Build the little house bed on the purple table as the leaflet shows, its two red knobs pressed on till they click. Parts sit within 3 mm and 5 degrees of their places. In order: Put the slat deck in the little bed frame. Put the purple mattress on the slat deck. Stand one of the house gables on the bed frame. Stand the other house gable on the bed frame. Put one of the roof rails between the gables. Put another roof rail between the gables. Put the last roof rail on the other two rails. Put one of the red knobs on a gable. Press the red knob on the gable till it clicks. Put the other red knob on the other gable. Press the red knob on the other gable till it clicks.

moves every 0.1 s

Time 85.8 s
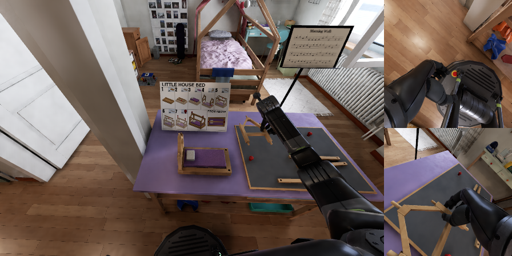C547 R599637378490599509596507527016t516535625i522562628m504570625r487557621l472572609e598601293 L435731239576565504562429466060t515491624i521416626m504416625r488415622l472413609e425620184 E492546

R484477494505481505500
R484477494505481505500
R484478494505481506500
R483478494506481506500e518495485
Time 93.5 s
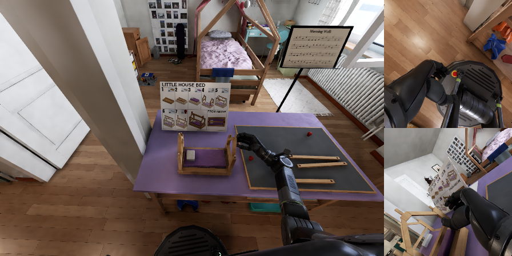C547 R562639359400494507508487599031t513524624i521570625m504570625r487571622l472573609e581628262 L435732239576565504562429466060t515491624i521416626m504416625r488415622l472413609e425620184 E492546

R539494498
R533495499
R522496500
R511498500
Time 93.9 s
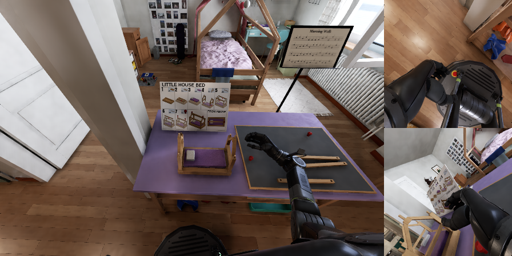C547 R574637358400494507508487599031t513524624i521570625m504570625r487571622l472573609e588625265 L435732239576565504562429466060t515491624i521416626m504416625r488415622l472413609e425620184 E492546

R504499500
hold
hold
R499500501
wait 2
R499500501
hold
R499500501
hold
R499500501
hold
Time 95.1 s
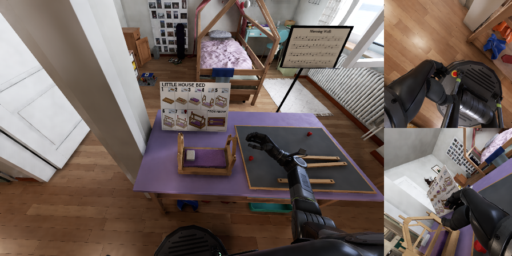C547 R574637358400494507508487599031t513524624i521570625m504570625r487571622l472573609e588624265 L435732239576565504562429466060t515491624i521416626m504416625r488415622l472413609e425620184 E492546

B498496496
B492485485
B485471471
B479461461
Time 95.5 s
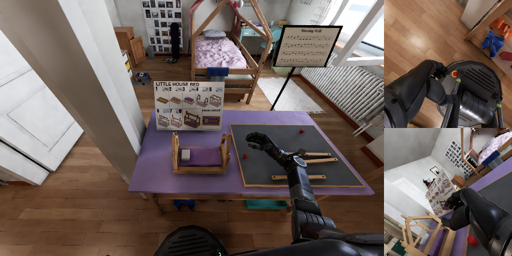C547 R575637358400495507507487599031t513524624i521570625m504570625r487571622l472573609e591624264 L437732238577564504561429466060t515491624i521416626m504416625r488415622l472413609e428620183 E492546

B476457456
B478459459
B484470469
B491484483
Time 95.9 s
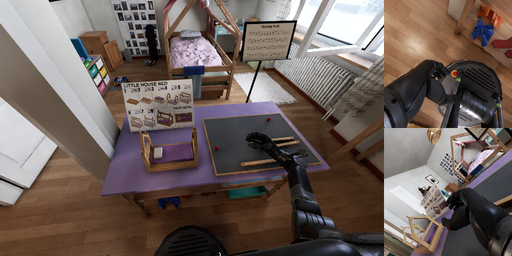C547 R573637359400494507508486599031t513524624i521570625m504570625r487571622l472573609e586624266 L433731239576565504562430466060t515491624i521416626m504416625r488415622l472413609e422620185 E492546

hold
hold
hold
hold
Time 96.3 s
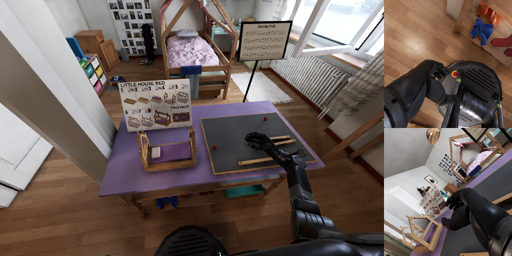C547 R574637358400495507507487599031t513524624i521570625m504570625r487571622l472573609e589624265 L435732239576564504562429466060t515491624i521416626m504416625r488415622l472413609e426620184 E492546

hold
hold
hold
hold
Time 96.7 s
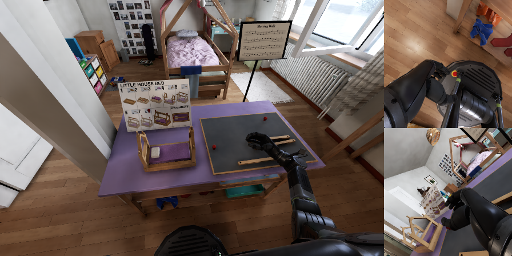C547 R574637358400494507508487599031t513524624i521570625m504570625r487571622l472573609e588624265 L435731239576565504562429466060t515491624i521416626m504416625r488415622l472413609e425620184 E492546

R500499501500500497500
R502499500500500493500
R504498498499500488500
R504498498499500484500
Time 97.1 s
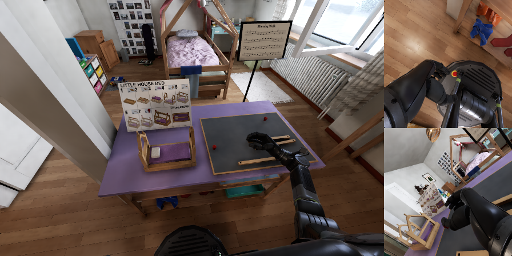C547 R575637358400503507506487599031t513524624i521570625m504570625r487571622l472573609e591624263 L435732239576565504562429466060t515491624i521416626m504416625r488415622l472413609e425620184 E492546

R505497498499500482500
R505497498499499481500
R505497498498499480500
R505497498499500480500
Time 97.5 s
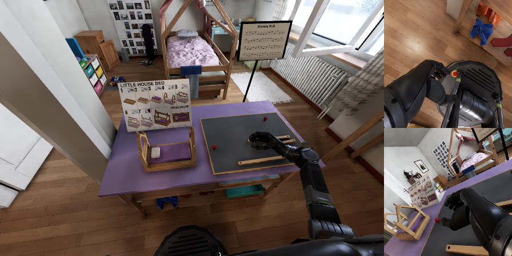C547 R577637357404529506502487599031t513524624i521570625m504570625r487571622l472573609e597621259 L435732239576565504562429466060t515491624i521416626m504416625r488415622l472413609e425620184 E492546

R505497497499500480500
R504497497499500480500
R504497498499500480500
R504497498499499480500
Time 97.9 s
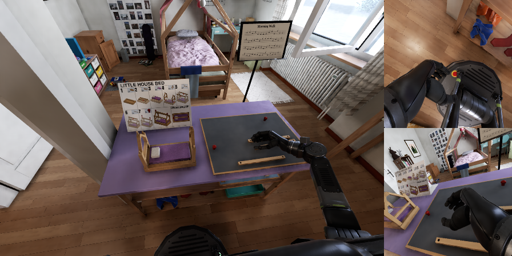C547 R580637355416555505499488599031t513524624i521570625m504570625r487571622l472573609e605617254 L435732239576565504562429466060t515491624i521416626m504416625r488415622l472413609e425620184 E492546

R503498498499499480500
R503498498498500480500
R503498498499500480500
R504498498499499480500
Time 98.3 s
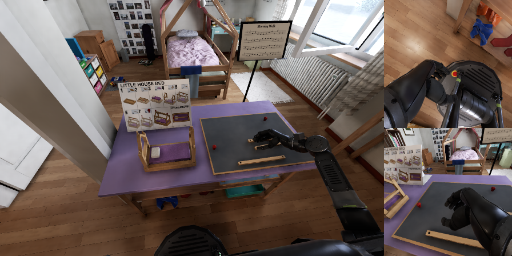C547 R582637354435576504495491599031t513524624i521570625m504570625r487571622l472573609e612612252 L435732239576565504562429466060t515491624i521416626m504416625r488415622l472413609e425620184 E492546

R504498497499499480500
R506498496499499480500
R509499495499499480500
R512501493498498480500
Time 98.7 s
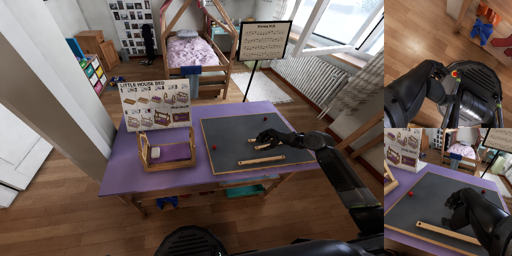C547 R586638352458591502492494599031t513524624i521570625m504570625r487571622l472573609e617606251 L435732239576565504562429466060t515491624i521416626m504416625r488415622l472413609e425620184 E492546

R515503492499497481500
R517507490499496481500
R515521491499496484500
R510532494499497489500
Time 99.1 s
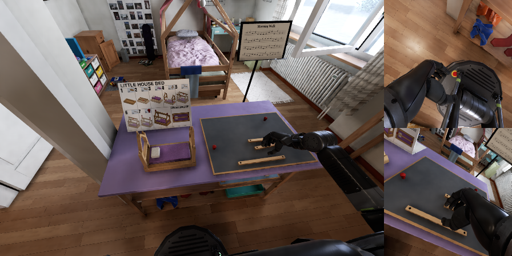C547 R594642348483598499486498599031t513524624i521570625m504570625r487571622l472573609e621601249 L435732239576565504562429466060t515491624i521416626m504416625r488415622l472413609e425620184 E492546

R505532498499499494500
R501523500
R499512501500500499500
hold
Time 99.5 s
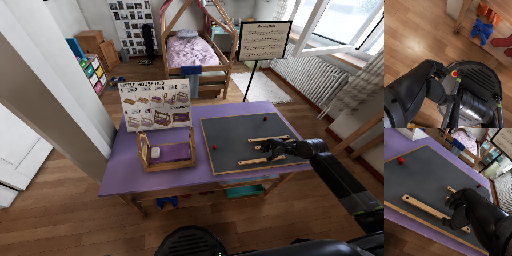C547 R595652347488599498485500599031t513524624i521570625m504570625r487571622l472573609e619604248 L435732239576565504562429466060t515491624i521416626m504416625r488415622l472413609e425620184 E492546

hold
hold
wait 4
R500506501
R500514501
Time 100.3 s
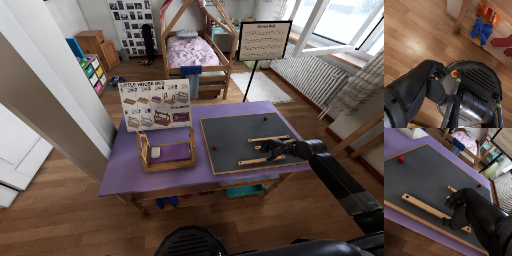C547 R595654347488599498485500599031t513524624i521570625m504570625r487571622l472573609e619604248 L435732239576565504562429466060t515491624i521416626m504416625r488415622l472413609e425620184 E492546

R500520501
R500522501
R499519501
R499514501
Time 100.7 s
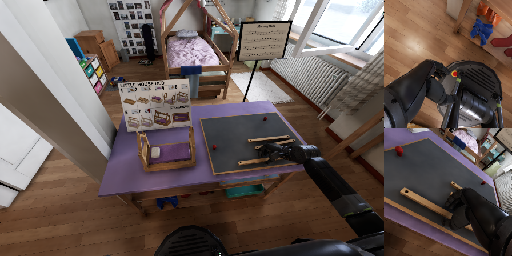C547 R596662348488599498485500599031t513524624i521570625m504570625r487571622l472573609e617607248 L435732239576565504562429466060t515491624i521416626m504416625r488415622l472413609e425620184 E492546

R499508501
hold
R500500500499500500500
Rm500501501
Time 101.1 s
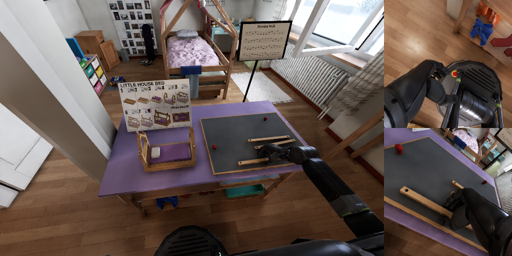C547 R596663348488599498485500599031t513524624i521570625m504570625r487571622l472573609e616608249 L435732239576565504562429466060t515491624i521416626m504416625r488415622l472413609e425620184 E492546

hold
Rt501513500i500493501r500491500
hold
Ri500493500r500491500
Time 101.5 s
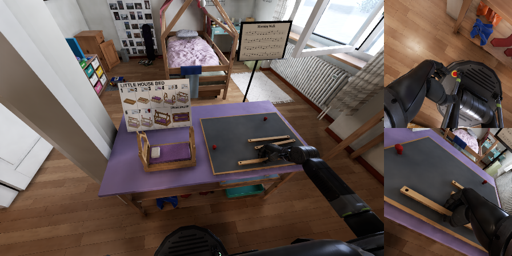C547 R596663348488599498485500599018t513534625i521564626m504570625r487563622l472573609e616607249 L435732239576565504562429466060t515491624i521416626m504416625r488415622l472413609e425620184 E492546

Ri500492499
Rt501505499i500491499r500495499
Rt501507498r501494499
Rt502510497m501501500r501493498
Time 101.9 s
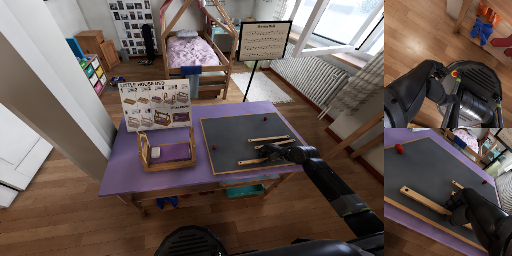C547 R596663348488599498485500599017t514533625i522560627m504570626r487560622l472573609e616607249 L435732239576565504562429466060t515491624i521416626m504416625r488415622l472413609e425620184 E492546

Rt502513495i499491498m501501499r501493498
Rt502515495r501493497
Rt503517494m500500499
hold
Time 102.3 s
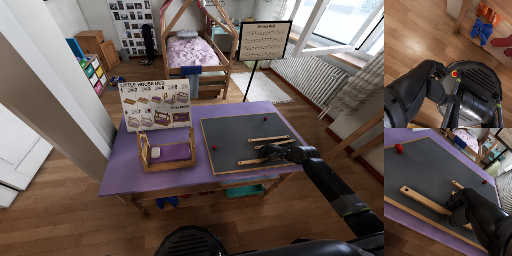C547 R596663348488599498485500599016t514534625i522560627m505571624r488559622l472573609e616607249 L435732239576565504562429466060t515491624i521416626m504416625r488415622l472413609e425620184 E492546

hold
R499492501
R498481501
R493466503
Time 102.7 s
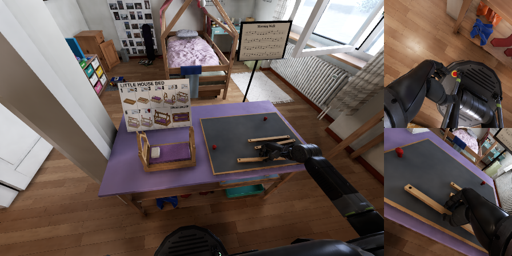C547 R595658347488599498485501599016t516535624i521561627m505570624r488558621l472573609e617606249 L435732239576565504562429466060t515491624i521416626m504416625r488415622l472413609e425620184 E492546

R485457503
R475453505
R466455507
R461458508
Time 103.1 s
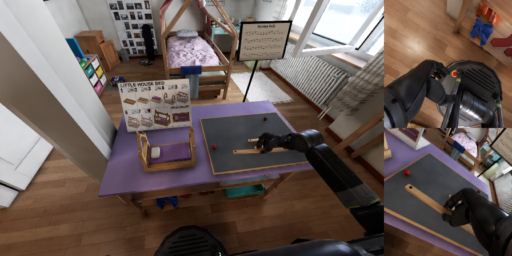C547 R585641349488599498485500599016t516535624i521561627m505570624r488558621l472573609e619603253 L435732239576565504562429466060t515491624i521416626m504416625r488415622l472413609e425620184 E492546

R459458508
R459458508
R459458508
R459459508500501500500
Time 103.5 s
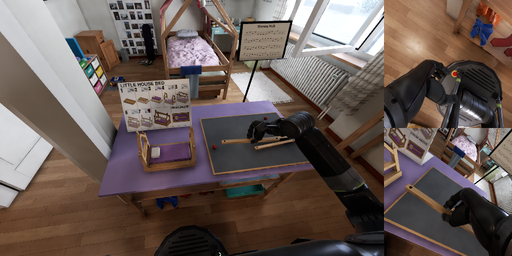C547 R569624352488599498485501599016t516535624i521562627m505570624r488558621l472573609e617603264 L435732239576565504562429466060t515491624i521416626m504416625r488415622l472413609e425620184 E492546

R458460508
R457462508500500501500
R455465509
R452470509
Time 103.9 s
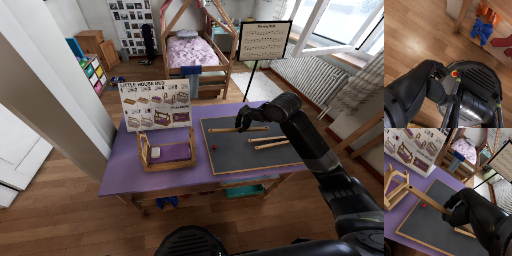C547 R551609355488599498486500599016t516535624i521562627m505570624r488558621l472573609e608603281 L435732239576565504562429466060t515491624i521416626m504416625r488415622l472413609e425620184 E492546

R449474510500500500500
R447478510
R446482510
R445488510
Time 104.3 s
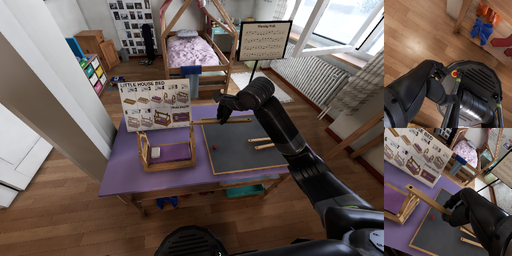C547 R530601359488599498486500599016t516535624i521562627m505570624r488558621l472573609e592601297 L435732239576565504562429466060t515491624i521416626m504416625r488415622l472413609e425620184 E492546

R444492510
R444496510
R444498511
R445500511
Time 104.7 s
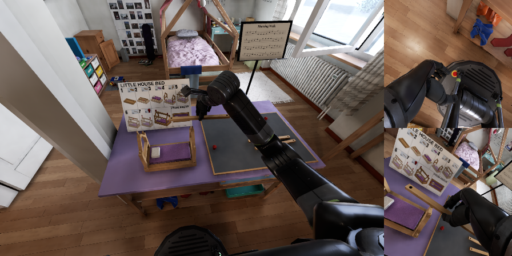C547 R507600363488599498486501599016t516535624i521562627m505570624r488558621l472573609e574599307 L435732239576565504562429466060t515491624i521416626m504416625r488415622l472413609e425620184 E492546

R444499510501501500500
R444499510e463481516
R443500510e471470519
R447503510e475467518
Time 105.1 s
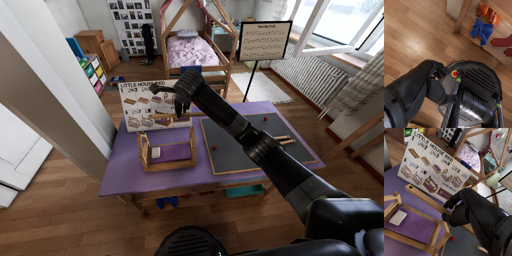C547 R484600367489599498487500599016t516535624i521562628m505570624r488558621l472573609e558592314 L435732239576564504562429466060t515491624i521416626m504416625r488415622l472413609e426620184 E492546

R452507510e471477511
R465515508e475493502
R477524505e483505496
R490532502e494513494
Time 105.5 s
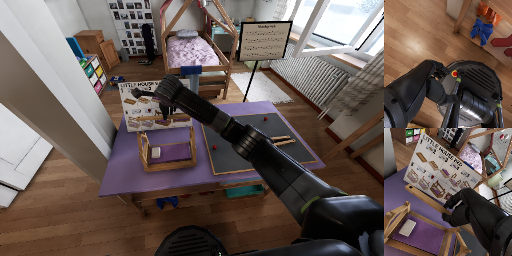C547 R471607369489599498487500599016t516535624i521562628m505570624r488558621l472573609e549587316 L436732239576564504562429466060t515491624i521416626m504416625r488415622l472413609e426620184 E492546

R497534501
R501529501
R502522501
R501513500
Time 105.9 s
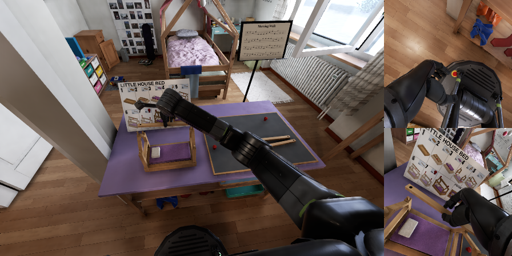C547 R470618369488599499487500599016t516535624i521562628m505570624r488558621l472573609e549592313 L435732239576564504562429466060t515491624i521416626m504416625r488415622l472413609e426620184 E492546

hold
hold
hold
R502499501
hold
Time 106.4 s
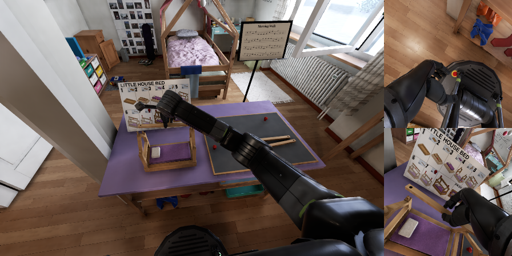C547 R470618369488599499487500599016t516535624i521562628m505570624r488558621l472573609e549593313 L435732239576564504562429466060t515491624i521416626m504416625r488415622l472413609e426620184 E492546

R502499501
R503500501
hold
hold
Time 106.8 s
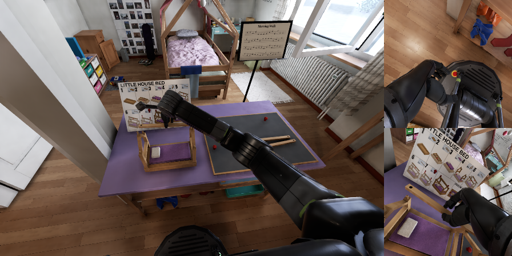C547 R471618369488599499487500599016t516535624i521562628m505570624r488558621l472573609e549593313 L435732239576564504562429466060t515491624i521416626m504416625r488415622l472413609e426620184 E492546

hold
R502499500501498501500
R503500499502495503500
R504500500502493504500
R504501500502493504500
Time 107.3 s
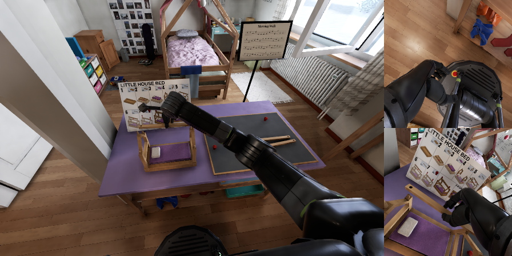C547 R472618369485599500481497598016t516535624i521562628m505570624r488558621l472573609e553594312 L435732239576564504562429466060t515491624i521416626m504416625r488415622l472413609e426620184 E492546

R504503500502494503500
R503506499502495503500
R502506500
R501505501
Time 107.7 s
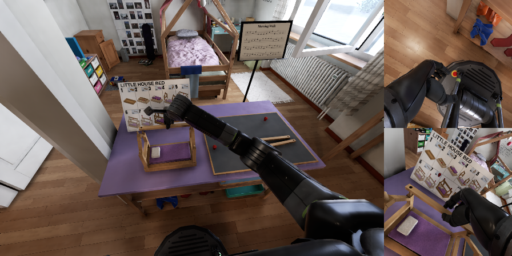C547 R472620369481598501475494597016t516535624i521562628m505570624r488558621l472573609e556596311 L435732239576564504562429466060t515491624i521416626m504416625r488415622l472413609e426620184 E492546

R501504501
hold
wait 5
R500500501
hold
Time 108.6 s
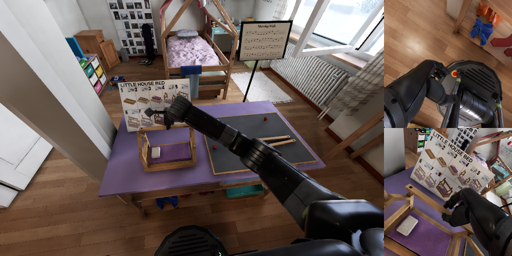C547 R472621369481598501475494597016t516535624i521562628m505570624r488558621l472573609e556597311 L435732239576564504562429466060t515491624i521416626m504416625r488415622l472413609e426620184 E492546

hold
R500499500
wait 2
R501501500500499500500
R500503500
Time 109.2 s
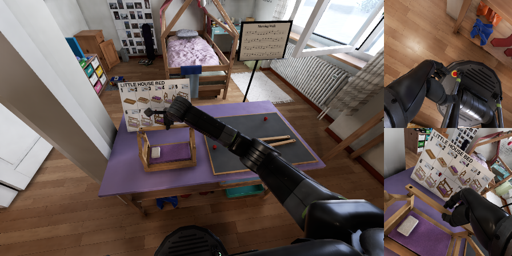C547 R472621368481598501474494596016t516535624i521562628m505570624r488558621l472573609e556597311 L435732239576564504562429466060t515491624i521416626m504416625r488415622l472413609e426620184 E492546

R501505501
R501505501501500500500
R501505501
R501504500
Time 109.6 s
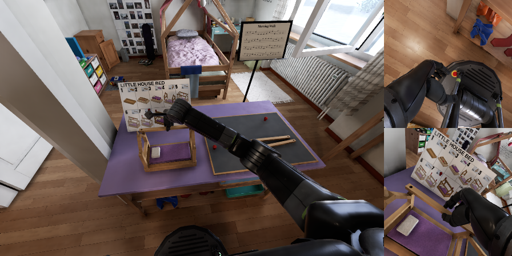C547 R472624368482598502474493596016t516535624i521562628m505570624r488558621l472573609e556598310 L435732239576564504562429466060t515491624i521416626m504416625r488415622l472413609e426620184 E492546

R501502501
R501501501
hold
hold
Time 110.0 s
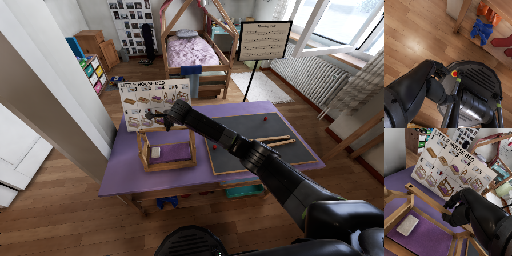C547 R472624369481598502474493596016t516535624i521562627m505570624r488558621l472573609e556598310 L435732239576564504562429466060t515491624i521416626m504416625r488415622l472413609e426620184 E492546

R501496500
R501493500
R501491501
R501492501
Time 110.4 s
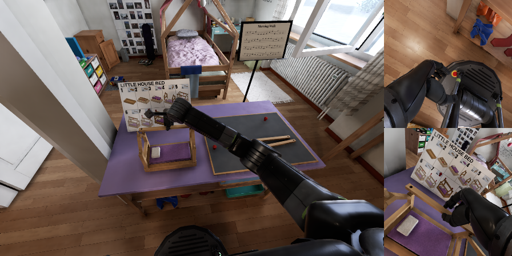C547 R472622368482598502474493596016t516535624i521562628m505570624r488558621l472573609e556598310 L435732239576564504562429466060t515491624i521416626m504416625r488415622l472413609e426620184 E492546

R501494501
hold
hold
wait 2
R500501501500500499500
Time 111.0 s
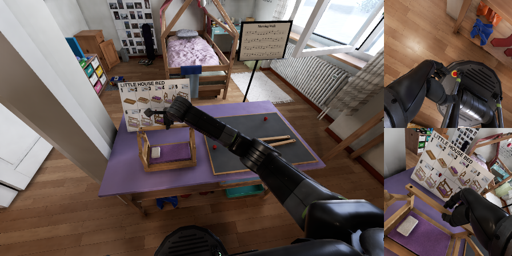C547 R472621369482598502474493596016t516535624i521562628m505570624r488558621l472573609e556597311 L435732239576564504562429466060t515491624i521416626m504416625r488415622l472413609e426620184 E492546

R500502501
R500503501500500499500
R501504501
R501504500
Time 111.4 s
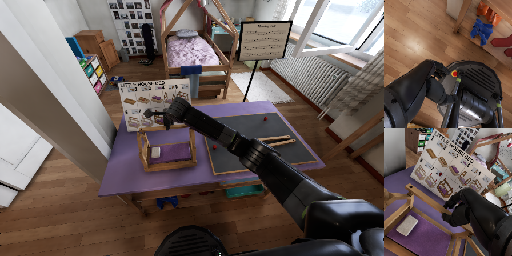C547 R472622369483599502474493596016t516535624i521562628m505570624r488558621l472573609e556597311 L435732239576564504562429466060t515491624i521416626m504416625r488415622l472413609e426620184 E492546

R501504500
R501504501
R501504501
hold
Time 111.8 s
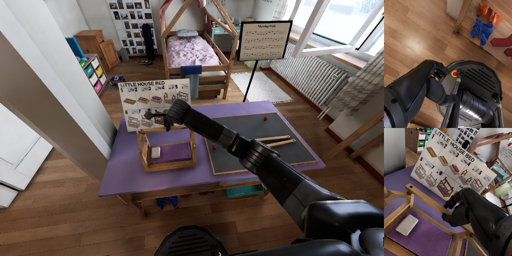C547 R472624369483599502474493596016t516535624i521562628m505570624r488557621l472573609e556598310 L435732239576564504562429466060t515491624i521416626m504416625r488415622l472413609e426620184 E492546

hold
hold
R501503501
R501505501
R501507500
